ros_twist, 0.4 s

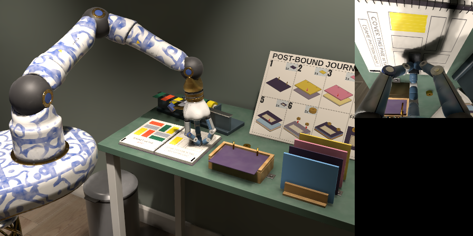R 566 -42 26, 7 -9 -99, 100 6 6, 7, tips 0 -8 146, 7 3 146, -16 8 143. Base. Camera -172 -1184 762, 45 78 -43, 86 -50 -1

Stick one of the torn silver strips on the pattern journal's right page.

twist: {linear: {x: 0.000, y: 0.000, z: 0.000}, angular: {x: 0.00, y: 0.00, z: 0.00}}
gripper: {position: 0.014}
thumb: {thumb_x: 0.000, thumb_y: 0.009, thumb_z: -0.003}
index: {index_x: -0.005, index_y: 0.015, index_z: 0.003}
middle: {middle_x: -0.024, middle_y: 0.026, middle_z: 0.001}
cmd_vel: {linear: {x: 0.000, y: 0.000}, angular: {z: 0.000}}
